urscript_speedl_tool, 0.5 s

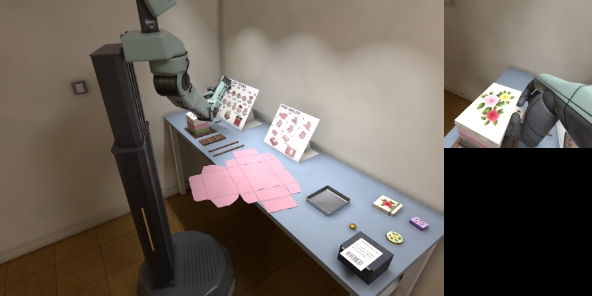R -154 685 1691, -31 94 -18, -52 -1 85, 10, tips 26 35 129, 24 74 130, 8 55 76, -14 51 68. Base. Camera 824, -2 50 86, 100 5 0

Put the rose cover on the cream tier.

speedl(in_tool([-0.005, 0.002, 0.011, 0.02, 0.13, -0.07]), a=5)
rq_move(255)
set_thumb([0.000, 0.000, 0.000])
set_index([0.000, 0.000, 0.000])
set_middle([0.000, 0.000, 0.000])
set_ring([0.000, 0.000, 0.000])
set_base([0.000, 0.000, 0.000])
